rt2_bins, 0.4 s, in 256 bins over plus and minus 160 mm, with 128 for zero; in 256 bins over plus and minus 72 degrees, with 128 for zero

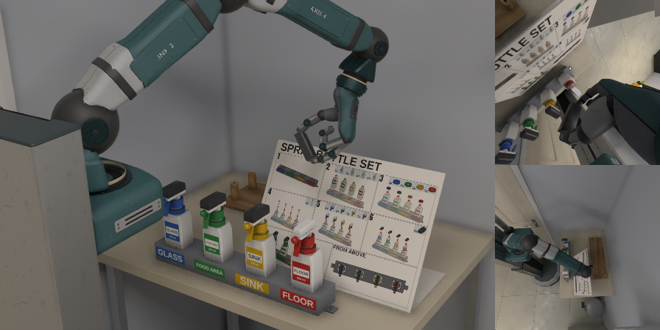R 504 -173 334, -34 76 -55, -31 -64 -70, 39, tips 15 9 124, 15 80 125, 6 45 63. Base. Camera -752 -947 889, 74 56 -38, 59 -81 -4

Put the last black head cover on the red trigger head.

0 128 128 128 128 128 128 193 128 128 128 128 128 128 128 128 128 72 128 128
